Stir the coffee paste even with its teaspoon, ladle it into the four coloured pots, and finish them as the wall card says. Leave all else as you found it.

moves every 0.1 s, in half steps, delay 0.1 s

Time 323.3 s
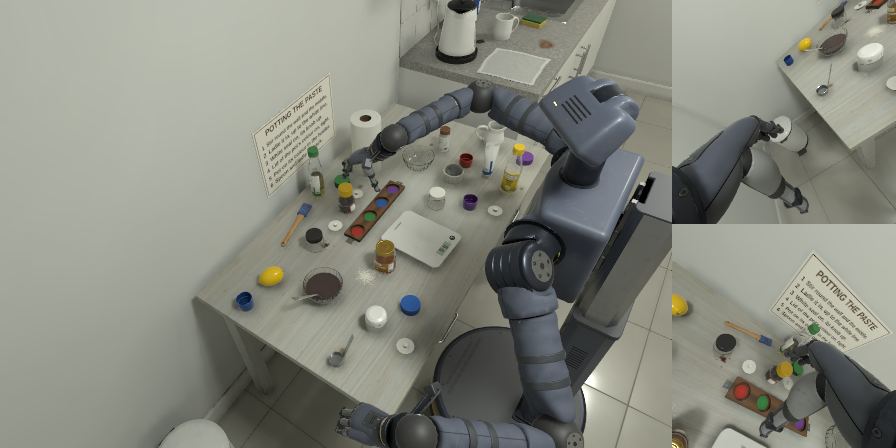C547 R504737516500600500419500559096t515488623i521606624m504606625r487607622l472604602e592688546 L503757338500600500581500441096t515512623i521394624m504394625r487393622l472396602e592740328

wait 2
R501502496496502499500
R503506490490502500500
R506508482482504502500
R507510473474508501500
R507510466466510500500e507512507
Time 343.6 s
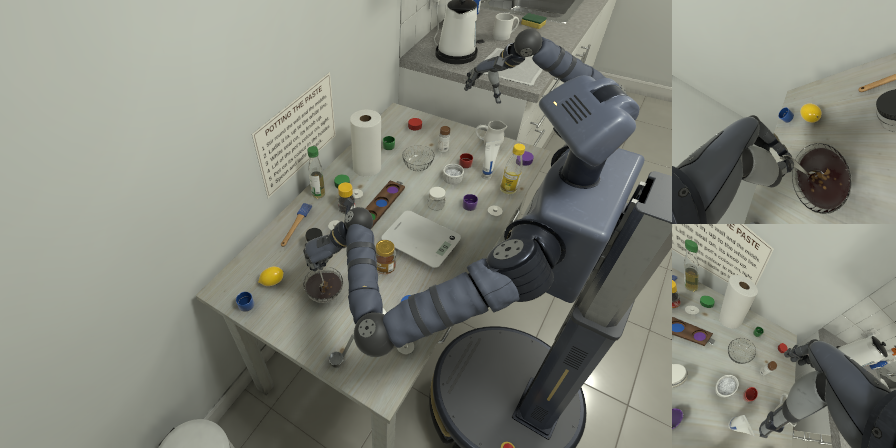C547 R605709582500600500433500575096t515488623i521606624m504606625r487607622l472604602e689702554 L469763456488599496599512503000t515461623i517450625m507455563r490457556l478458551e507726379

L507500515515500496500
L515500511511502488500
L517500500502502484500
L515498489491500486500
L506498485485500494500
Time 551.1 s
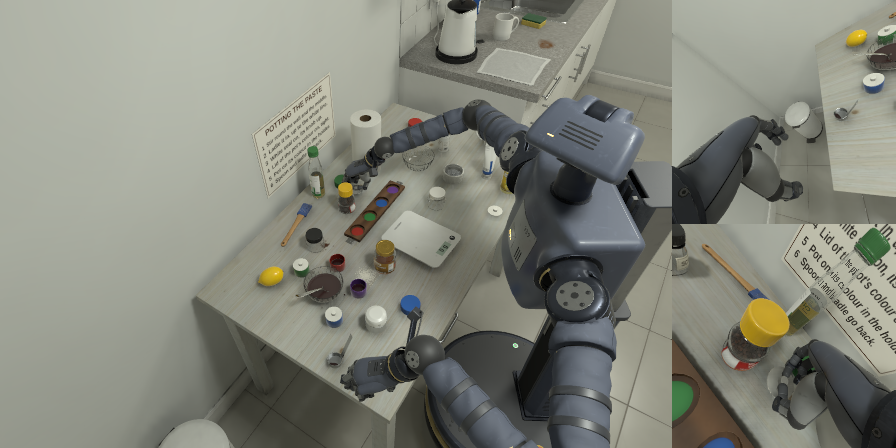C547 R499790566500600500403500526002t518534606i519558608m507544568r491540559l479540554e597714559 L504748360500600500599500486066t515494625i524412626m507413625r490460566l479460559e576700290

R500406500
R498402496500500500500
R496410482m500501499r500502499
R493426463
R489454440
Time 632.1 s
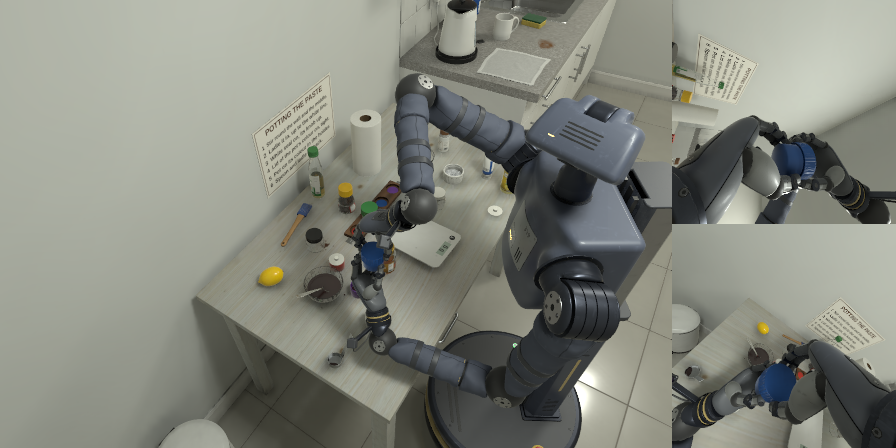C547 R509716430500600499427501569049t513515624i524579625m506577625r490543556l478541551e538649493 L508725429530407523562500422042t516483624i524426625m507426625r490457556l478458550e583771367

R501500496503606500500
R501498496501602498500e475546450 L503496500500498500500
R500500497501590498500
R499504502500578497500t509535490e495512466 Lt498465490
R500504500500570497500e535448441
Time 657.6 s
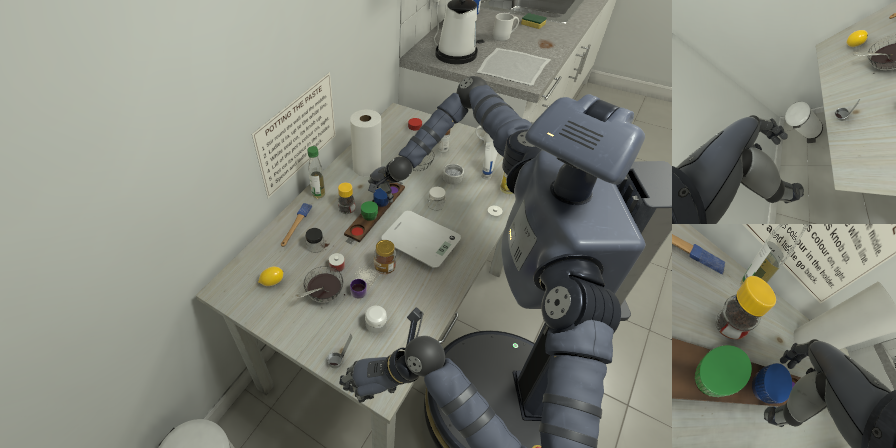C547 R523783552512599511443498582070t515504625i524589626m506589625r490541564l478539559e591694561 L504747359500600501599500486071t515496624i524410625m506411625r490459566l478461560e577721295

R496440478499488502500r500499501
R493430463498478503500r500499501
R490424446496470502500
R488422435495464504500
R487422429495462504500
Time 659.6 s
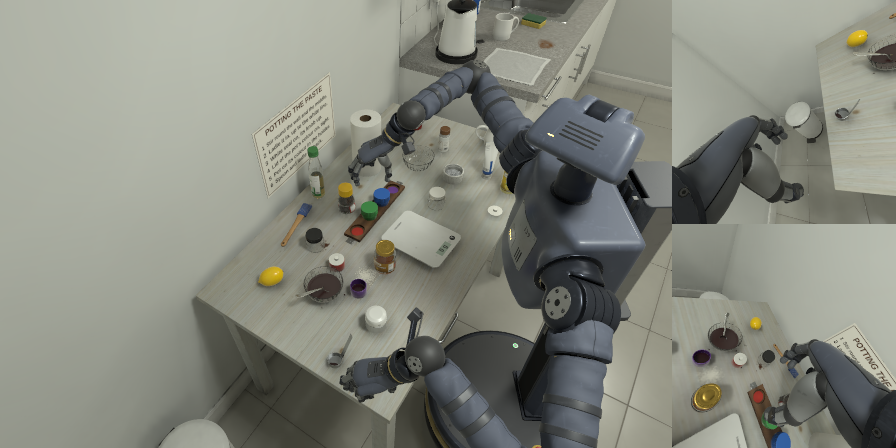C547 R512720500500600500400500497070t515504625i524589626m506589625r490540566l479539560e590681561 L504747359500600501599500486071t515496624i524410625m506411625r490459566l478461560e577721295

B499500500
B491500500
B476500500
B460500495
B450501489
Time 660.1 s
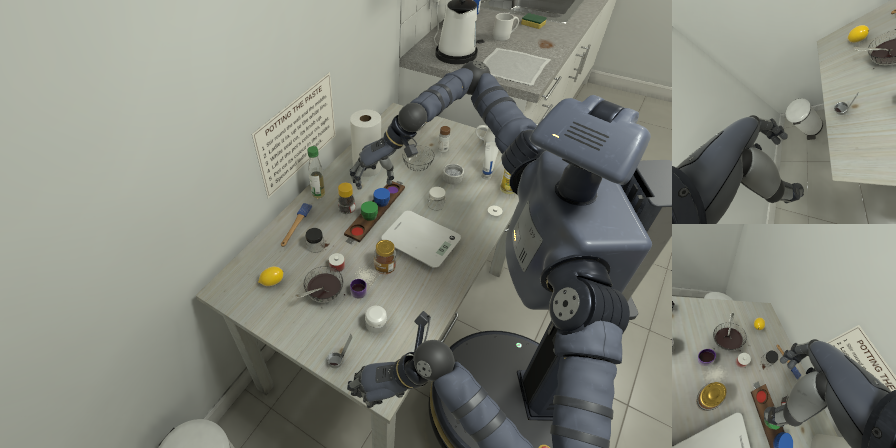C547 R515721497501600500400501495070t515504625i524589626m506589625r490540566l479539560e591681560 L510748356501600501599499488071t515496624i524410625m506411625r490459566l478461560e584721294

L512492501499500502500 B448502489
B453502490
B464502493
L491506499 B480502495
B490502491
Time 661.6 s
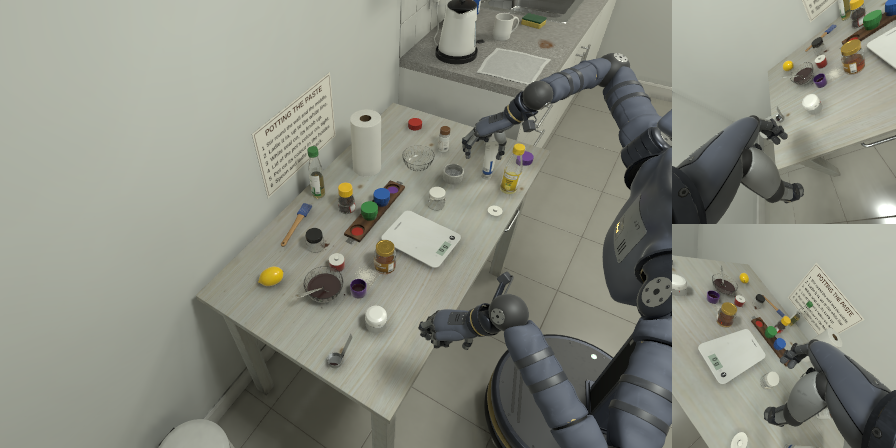C547 R594720519500600500403499523070t515504625i524589626m506589625r490540566l479539560e685681558 L549747386500600500592500461071t515496624i524410625m506411625r490459566l478461560e602721306

R492504501 L494504501 B516501469
L498500503 B522501451
R504500505 B527500438
L499500504 B531499428
R500502503 B534498420
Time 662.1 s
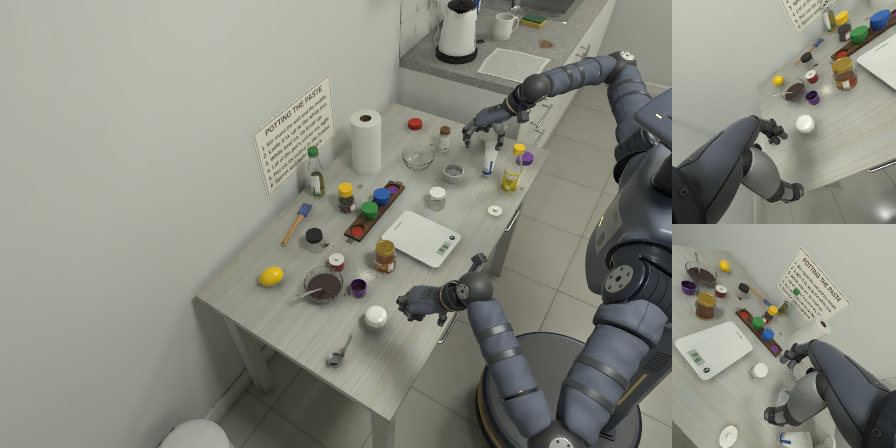C547 R597720534500600500407500536070t515504625i524589626m506589625r490540566l479539560e691681560 L536747407500600500586500449071t515496624i524410625m506411625r490459566l478461560e583721317

B536498418
L500498503500502500500 B537498418
B536498420
B534498424
B530498433
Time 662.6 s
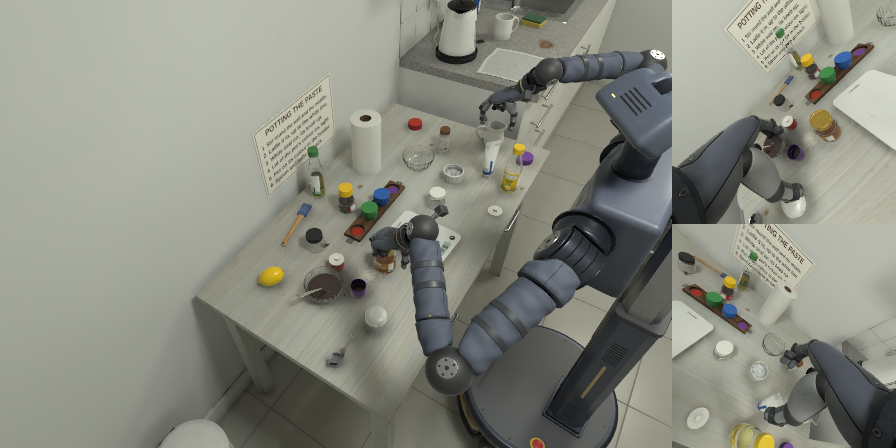C547 R615721560500600500419500559070t515504625i524589626m506589625r490540566l479539560e712681559 L521747455501600500568499427071t515496624i524410625m506411625r490459566l478461560e543721355

R501498498 L502500497 B524498444
B518499458
B511499474
R499498494 L501498496
R496498495 L499498494500498500500
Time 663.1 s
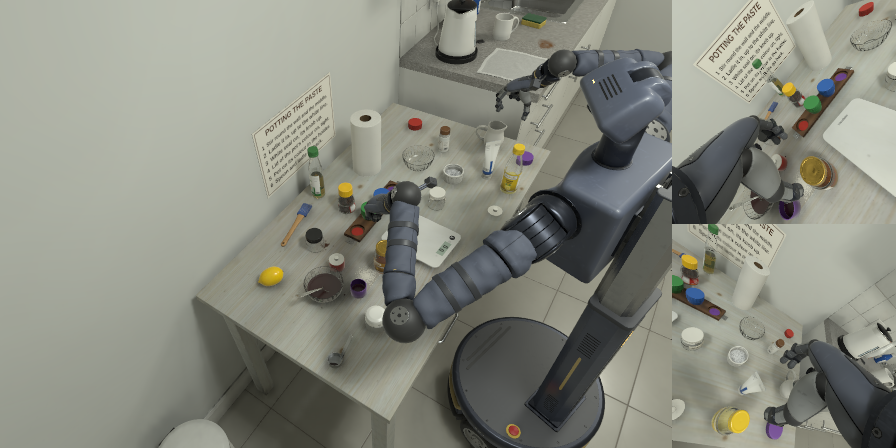C547 R628721572500600500430500571070t515504625i524589626m506589625r490540566l479539560e726681556 L519747482501600499556499417071t515496624i524410625m506411625r490459566l478461560e523721384

R498498496
hold
hold
hold
hold
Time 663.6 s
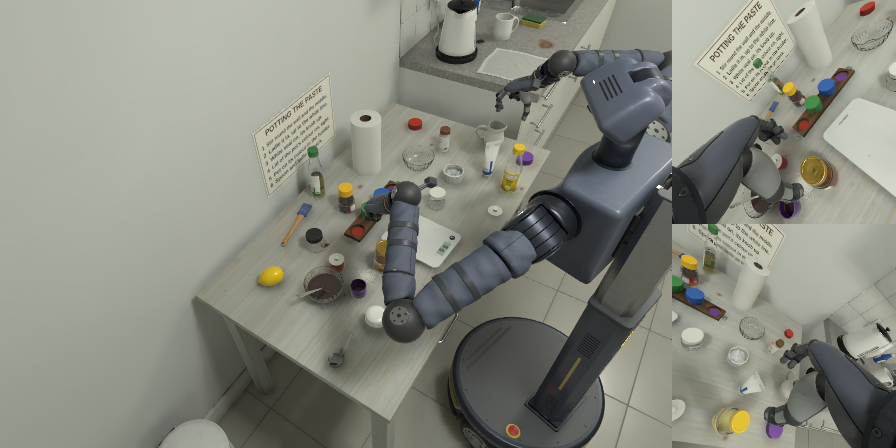C547 R627720571500600500429500571070t515504625i524589626m506589625r490540566l479539560e725681556 L519747481501600499557499418071t515496624i524410625m506411625r490459566l478461560e523721384

hold
hold
Lt500502500i499497501m500508498
Lt500508500i496491501m499526488
Lt500513499i494490500m499542466
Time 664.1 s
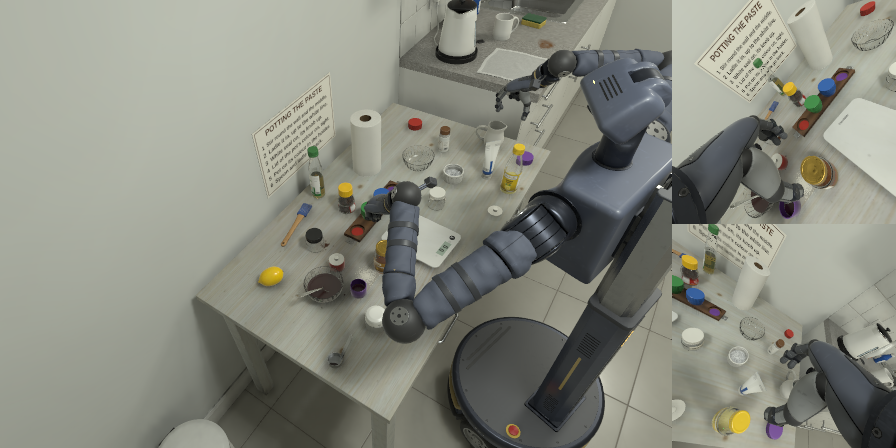C547 R627720571500600500429500571070t515504625i524589626m506589625r490540566l479539560e725681556 L519747481501600499557499418070t515497624i523408626m506417623r490459566l478461560e523721384

Lt500513499i493489498m500534460
Lm501516470
Lm501504486
Lm501502493
Lm500500495
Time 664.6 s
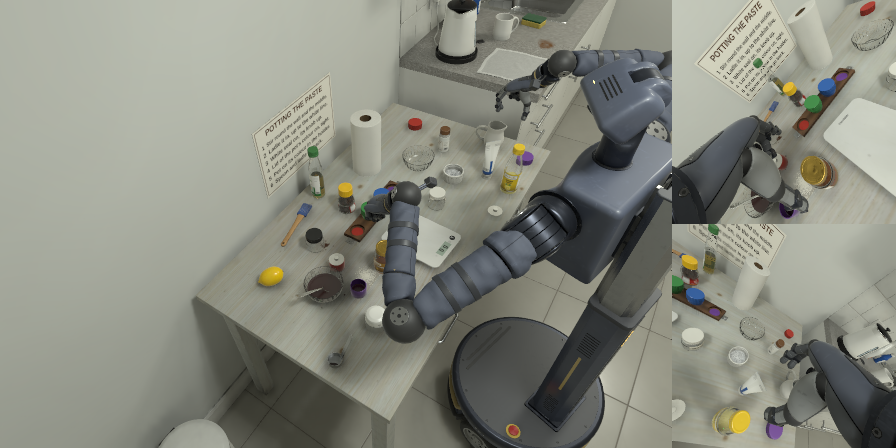C547 R627720571500600500429500571070t515504625i524589626m506589625r490540566l479539560e725681556 L519747481501600499557499418071t515512623i515395624m506457579r490459566l478461560e523721384

L503500502t500489502i500505502
L511502505500504500500t500484501i500511502m500499498
L525508513500508500500t500485497i500512501
L547514524500514500500t500489492i500512496
L564520534500520500500t501489484i500510490
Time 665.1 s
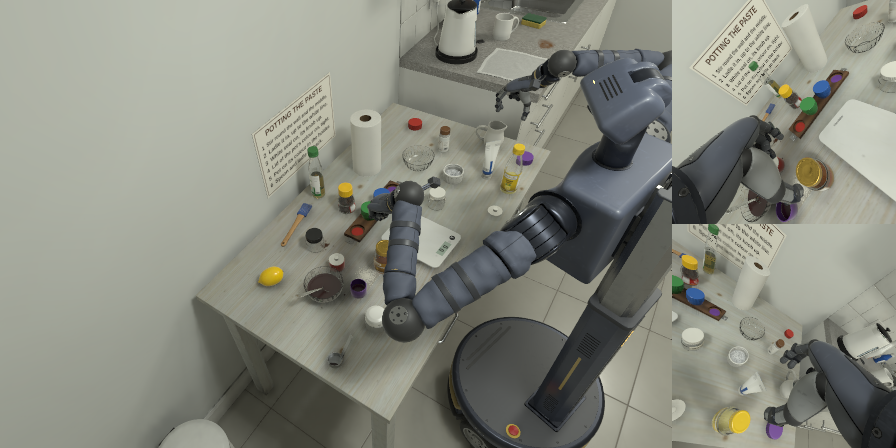C547 R627720571500600500429500571070t515504625i524589626m506589625r490540566l479539560e725681556 L523748483501600499554499416048t515495622i515408626m506456574r490459566l478461560e523723385

L579524545500524500500t501491486i501512483
L588526549500526500500t501488491i501510487
L591526548500528500500t501489497i501510493
L591528548500528500500t501491499i501510499
L591528548500528500500t500498499i500506499
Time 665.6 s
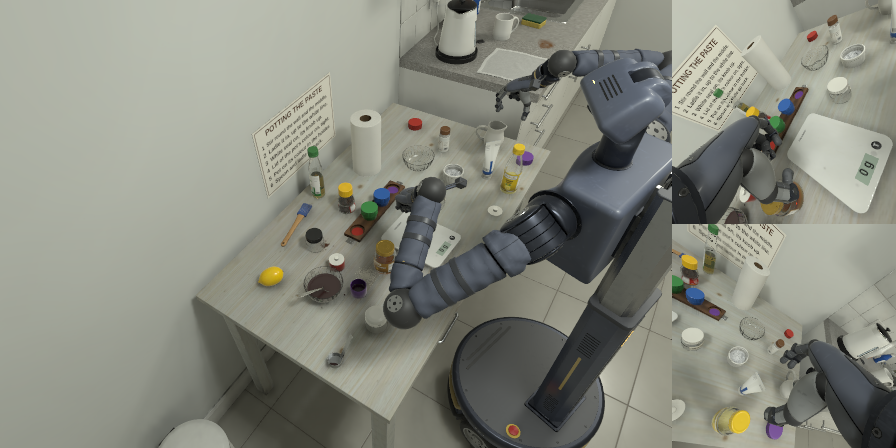C547 R627720571500600500429500571070t515504625i524589626m506589625r490540566l479539560e725681556 L545755495500600499533499406021t517477607i517427608m506456574r490459566l478461560e525735400

L591528548500528500500i501504499
L591528548501526498500i500502500
L591528548501526498500t500498500
L591526548502528501500t500499500i500502500l500500499
L591526548502528501500i500500499
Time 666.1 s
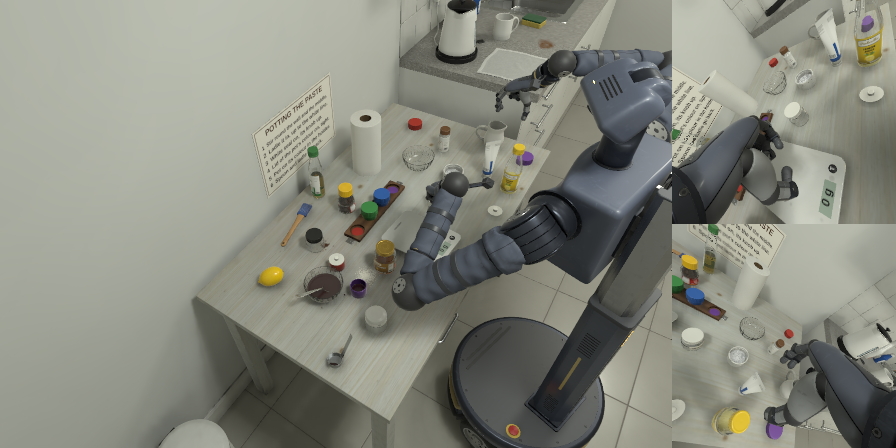C547 R627720571500600500429500571070t515504625i524589626m506589625r490540566l479539560e725681556 L569762508500600499509499400016t517475606i517432608m506456574r490459566l478461560e531746419

L591528548501528498500t500499500i500499500
L591528548501528498500i500499500l501500500
L590526550500528500500
L590526550500526500500
L591528548501526498500
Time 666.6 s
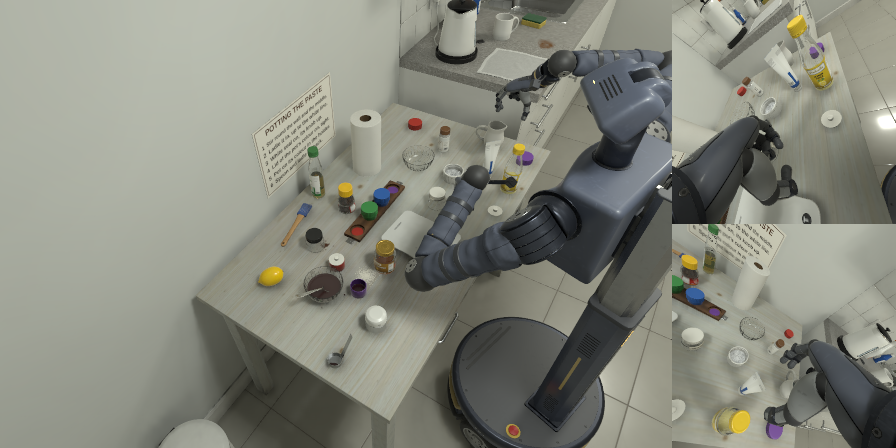C547 R627720571500600500429500571070t515504625i524589626m506589625r490540566l479539560e725681556 L593770521500600499483499401015t517474606i517432608m506456574r490459566l479461559e542752437

L589528547501526498500
L583528545503526500500
L575530539503524500500
L555534530501518498500
L536532519501510498500
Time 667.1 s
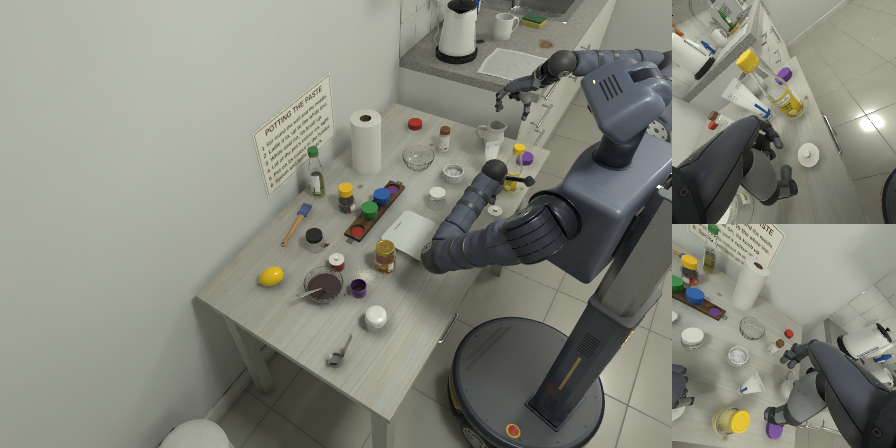C547 R627720571500600500429500571070t515504625i524589626m506589625r490540566l479539560e725681556 L616778532500600500461500408015t517474606i517432608m506456574r490459566l479461559e554754452

L517524507500504500500e506500505
L506514502
L499506502
hold
L498500499
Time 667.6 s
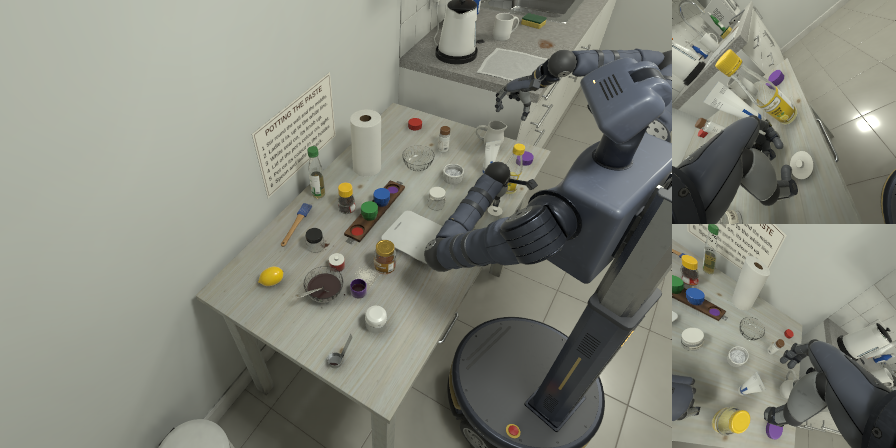C547 R627720571500600500429500571070t515504625i524589626m506589625r490540566l479539560e725681556 L619782534500600500458500409015t517474606i517432608m506456574r490459566l479461559e557754455

hold
L498502499
L500508500
L500516500
L499528502501500498500
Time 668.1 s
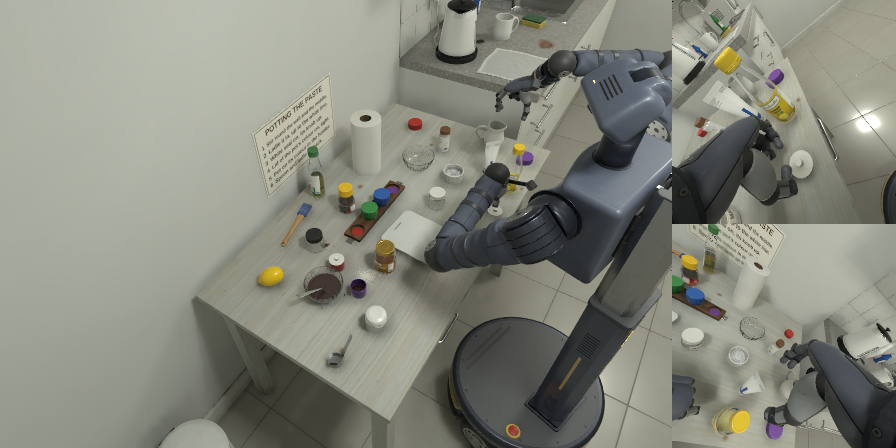C547 R627720571500600500429500571070t515504625i524589626m506589625r490540566l479539560e725681556 L619784534500600500458499409015t517474606i517432608m506456574r490459566l479461559e557754454

L497538500
L498546499
L500546500
L500538500
L500528500
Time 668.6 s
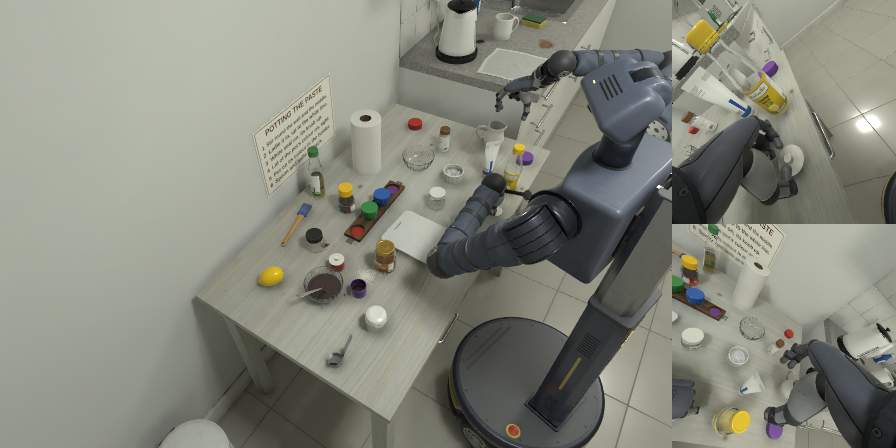C547 R627720571500600500429500571070t515504625i524589626m506589625r490540566l479539560e725681556 L619794534500600500458500409015t517474606i517432608m506456574r490459566l479461559e558757451

L497516500
L498508499
hold
L500502500
Lt501495500i500504501
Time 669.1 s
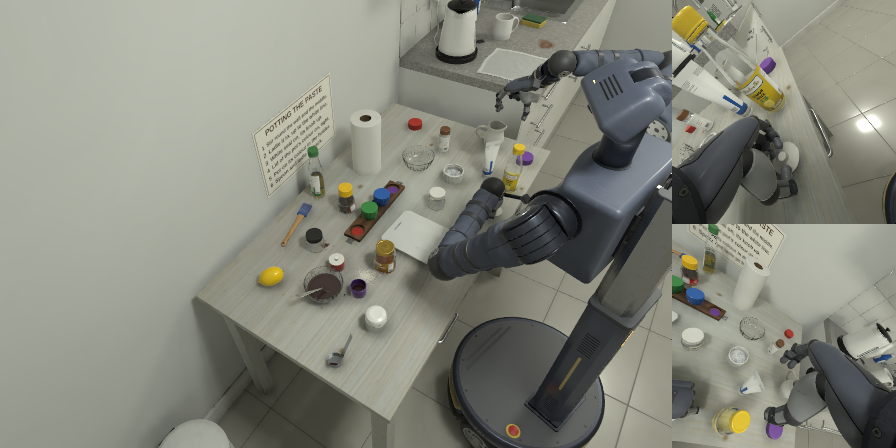C547 R627720571500600500429500571070t515504625i524589626m506589625r490540566l479539560e725681556 L618797534500600500458500409015t517474606i517432607m506456574r490459566l479461559e559758450

hold
Li501504500
Li500505500
Lt500499500
Lt500498500i500504500
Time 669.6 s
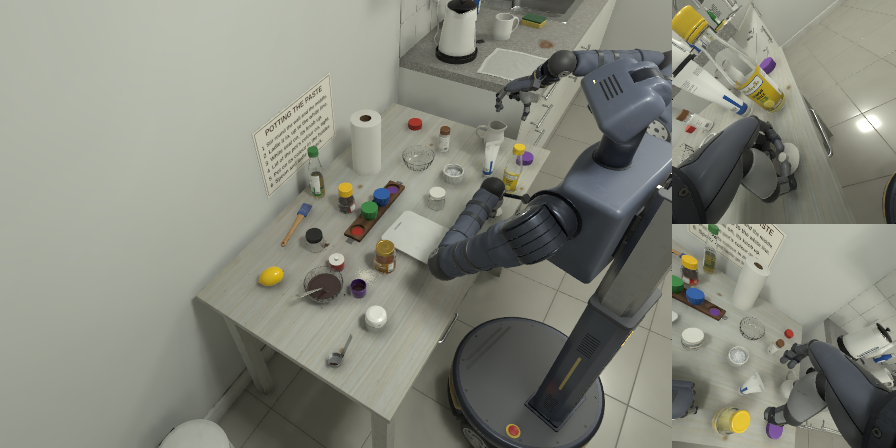C547 R627720571500600500429500571070t515504625i524589626m506589625r490540566l479539560e725681556 L618797535500600500458500409006t518469606i518439607m506456574r490459566l479461559e559758450

Lt500497500i501504501
Lt500497500i500504501
Lt500501500i500499500
Lt500498498i500501498m500500498r500500499l500500499
Lt500497498i500502498m500500497r500500497l500500497
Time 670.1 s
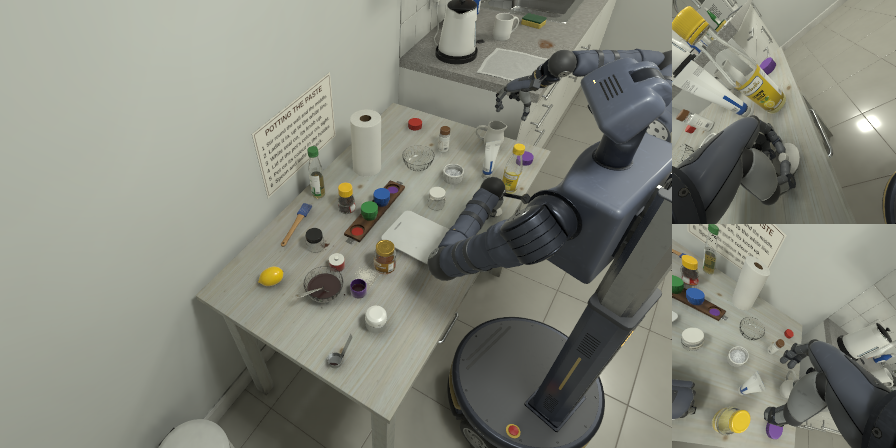C547 R627720571500600500429500571070t515504625i524589626m506589625r490540566l479539560e725681556 L618797535500600500458500409004t517468606i518441607m506456574r490459566l479461559e559758450

L500494500i500503499m500500497
L498482499m500500497r500500497l500500497
L497466498t501497499i501504499m500500497r500500497
L490452493t500498499i500503499m500500497l500499498
L476442485500502500500t500499500m500500497r499499498
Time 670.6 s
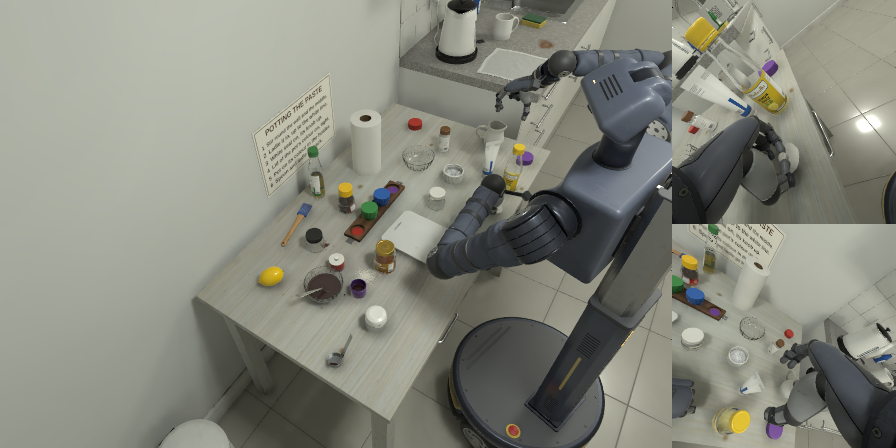C547 R627720571500600500429500571070t515504625i524589626m506589625r490540566l479539560e725681556 L618792534500600500458500409003t518466606i518442607m506456569r491460561l479461555e558757450

L460438474
L442436461500504500500m500500499
L430436454m500500501
L423438449500504500500t500498499
L421438448
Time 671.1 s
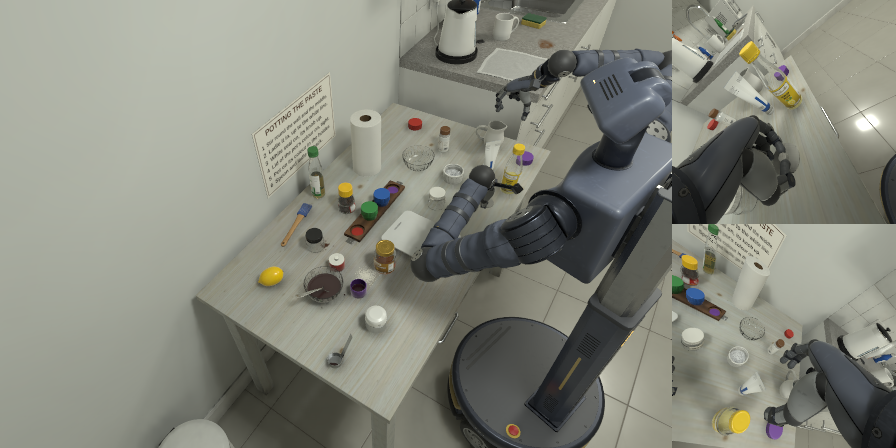C547 R627720571500600500429500571070t515504625i524589626m506589625r490540566l479539560e725681556 L604776525500600501456501410003t518467606i518442608m507456567r490459560l478460554e546752445

L421442448498504499500t500497499i501504499m500500499
L420446447t500496498i501504498r500499499l500500499
L417458445499504502500m500500498r500499498
L413470442499504502500i500504498l500499499
L410484440500504500500m500499498
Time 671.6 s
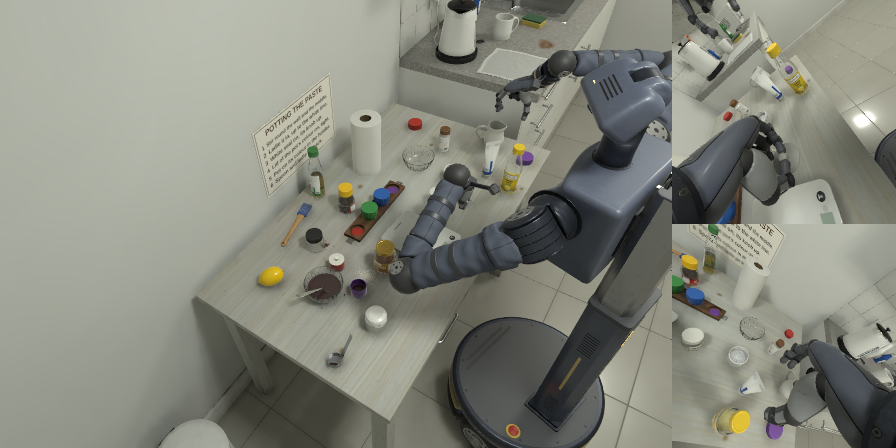C547 R627720571500600500429500571070t515504625i524589626m506589625r490540566l479539560e725681556 L582762511500600501453501412002t517466606i519442608m507456566r490458558l478460553e530742429

L407494438498504499500l501499499
L406500439498504499500
L406502439500504500500
L406502439500504500500
L407500438
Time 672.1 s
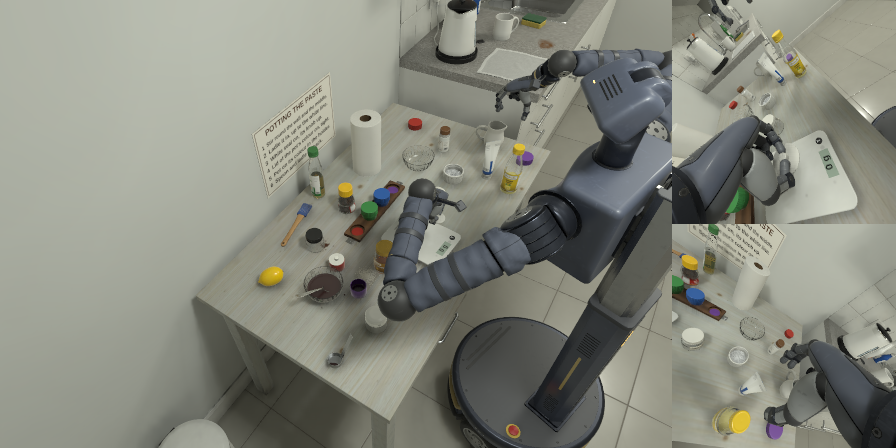C547 R627720571500600500429500571070t515504625i524589626m506589625r490540566l479539560e725681556 L558761495500600501450501413003t517466606i518442608m507455564r490458558l479458552e522730403

L407500438498504499500
L407500438
L406500439499504502500
L406500439499504502500
L407500438500506500500
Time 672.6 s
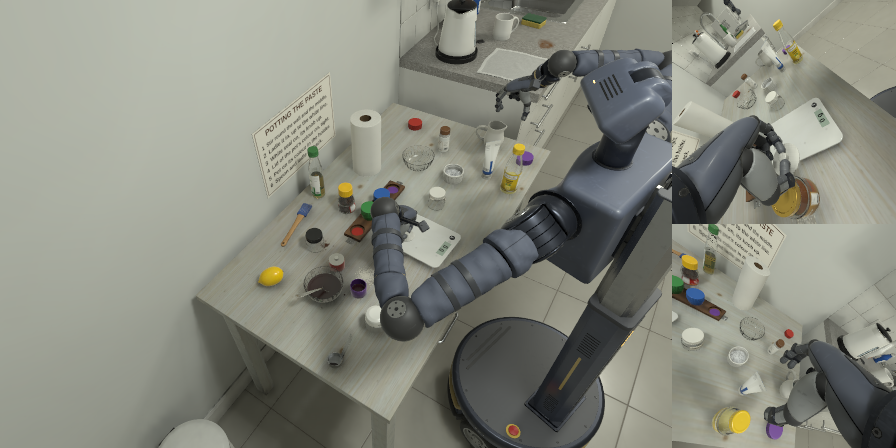C547 R627720571500600500429500571070t515504625i524589626m506589625r490540566l479539560e725681556 L532761478500600500447501415003t517466606i518442608m507455564r490458558l479458552e522715382

L407502438
L408506439500504500500
L410514440499504502500
L418528446499504502500
L430538454
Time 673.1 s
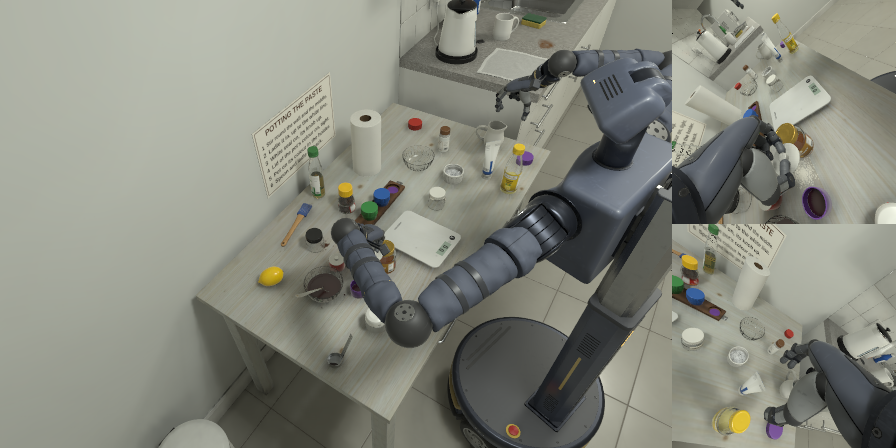C547 R627720571500600500429500571070t515504625i524589626m506589625r490540566l479539560e725681556 L508763462500600501444501417003t517466606i518442608m507455564r490458558l479458552e524706373

L449544465500502500500
L466544478e497510508
L485534489499502502500e497508508
L495518496
L500508500
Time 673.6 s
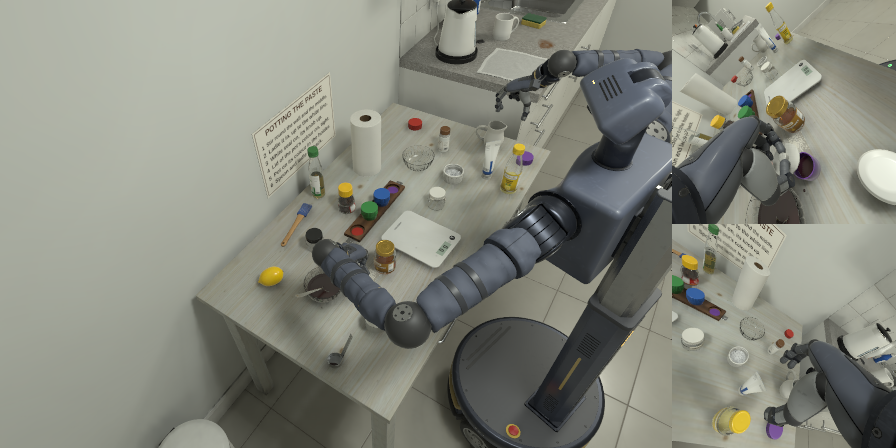C547 R627720571500600500429500571070t515504625i524589626m506589625r490540566l479539560e725681556 L498773456500600501443501418003t517466606i518442608m507455564r490458558l479458552e524708374

hold
hold
L500504500t501497499i501505497r500500499
L499512502
L500526503
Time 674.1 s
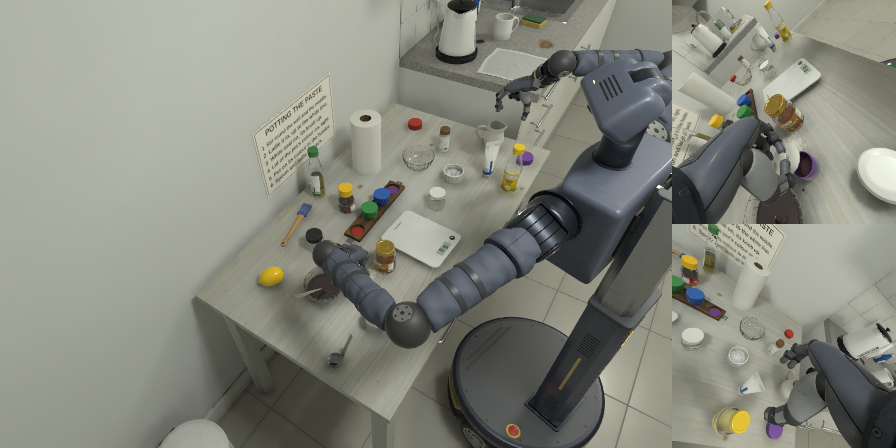C547 R627720571500600500429500571070t515504625i524589626m506589625r490540566l479539560e725681556 L498774456500600500443500418003t518466606i518442608m507455564r490458558l479458552e524709374

L499536504
L498544506
L499544504
L500540503498500499500
L499532502
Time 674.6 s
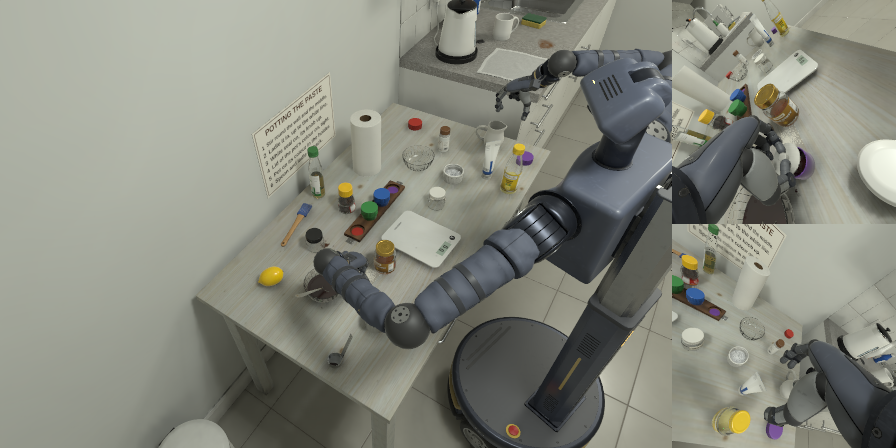C547 R627720571500600500429500571070t515504625i524589626m506589625r490540566l479539560e725681556 L498784457500600500443500418003t518467606i518442607m507455564r490458557l479458552e524715377

L502524501
L500518500
L500512500
L500512500
hold
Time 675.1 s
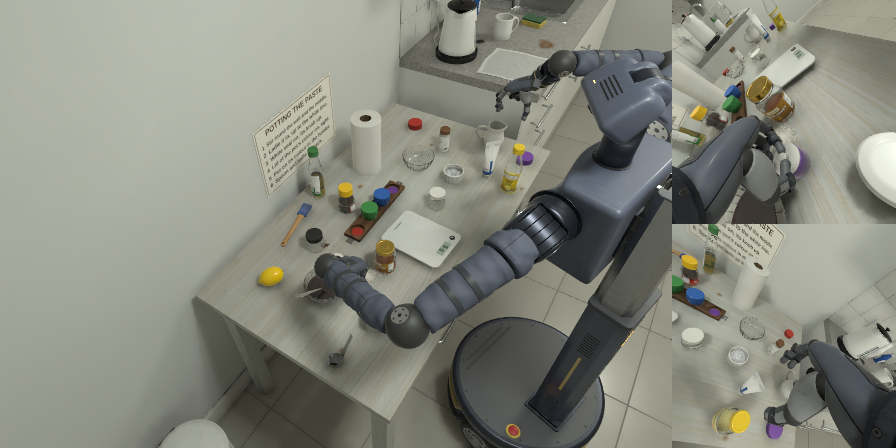C547 R627720571500600500429500571070t515504625i524589626m506589625r490540566l479539560e725681556 L497789457501600500443500418003t518466606i518442607m507455564r490458557l479458552e524718379

L500510500
hold
hold
hold
R504508505500504500500 L501504498
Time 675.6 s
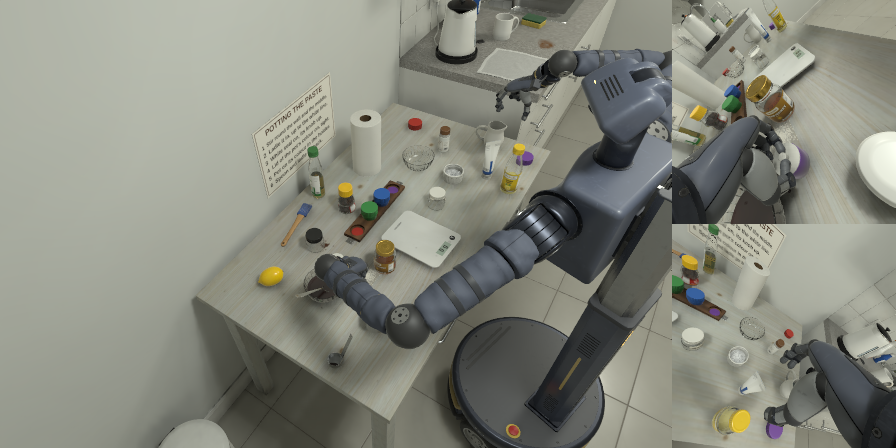C547 R627720571500600500429500571070t515504625i524589626m506589625r490540566l479539560e725681556 L497790457500600500443500418003t518467606i518442607m507455564r490458557l479458552e524719379

R512518511500510500500 L500500497t500498500i501504499
R522536521500518500500 Lt500499500i500501500
R534552532500524500500 L500498500t500501500i500499500
R544568539500530500500 L500494500t500502500i500498500
R548576542500536500500 L500486500t500504499i500497499
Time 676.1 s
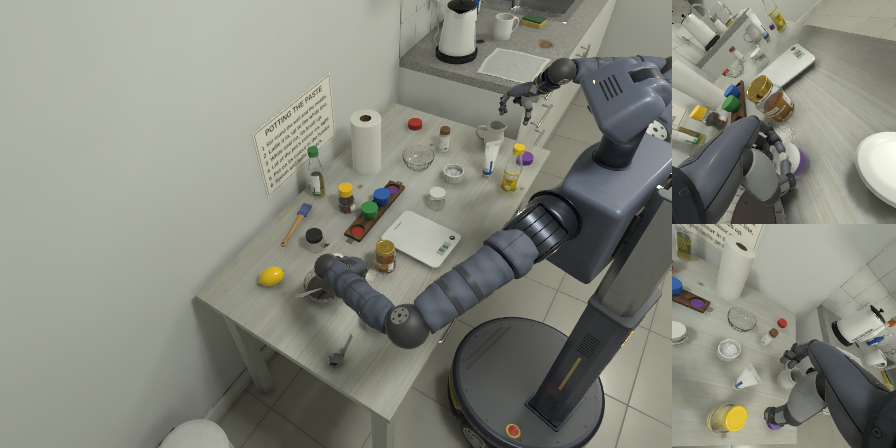C547 R633729576500600500440500580070t515504625i524589626m506589625r490540566l479539560e728684554 L497789457501600500443500418005t518467606i518441607m507455564r490458557l479458552e524718379

R552578545500538500500 L502470501502496501500t500505501i499496499
R552578545500538500500 L506458505502492501500t499505500i499493500m500501504r500501504l500501502
R553578543500538500500 L515446513500478500500m500500506l501503503
R552578545500538500500 L524440525500464500500m500500506l501503504
R553578546501538498500 L533436536499448502500i500499501m500500505r500500502
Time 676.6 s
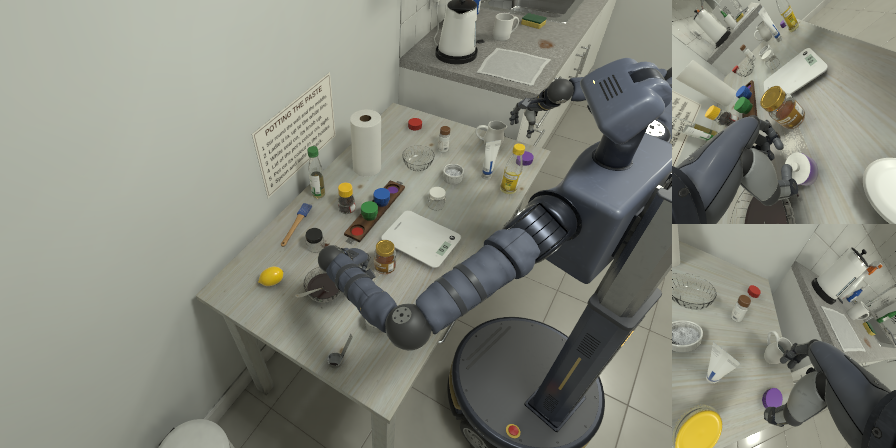C547 R647750588500600499471501596070t515504625i524589626m506589625r490540566l479539560e733690550 L499779459500600500452500412014t517474606i518433607m507456569r490459561l479461555e524713375

R552578545503538500500 L540436544499438502500m500501504r500500502l500500502
R546572538502532501500 L543440543500436500500r500500502l500500502
R540566534500528500500 L541444542501438498500r500500502
R530558527500524500500 L540446541501440498500r500500502l500500502
R520550520500518500500e484502516 L537446541501440498500r500500502
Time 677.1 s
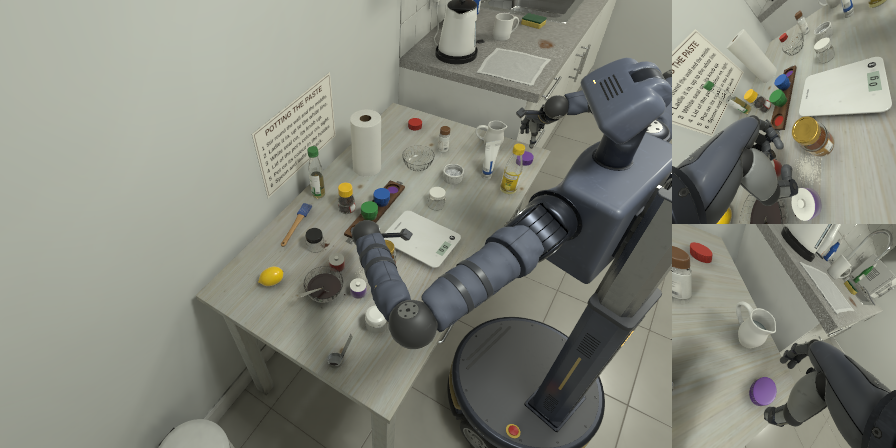C547 R659769598500600500502500600070t515504625i524589626m506589625r490540566l479539560e732693551 L510763470499600499504499400014t517474606i518433608m507457574r490459564l479462558e525701370

R515542513501510498500e486498512 L537446541501440498500
R507528507501506498500 L535448540500442500500r500501501
R502518501500502500500 L530454534500448500500
L521466525500462500500
L511480515500476500500
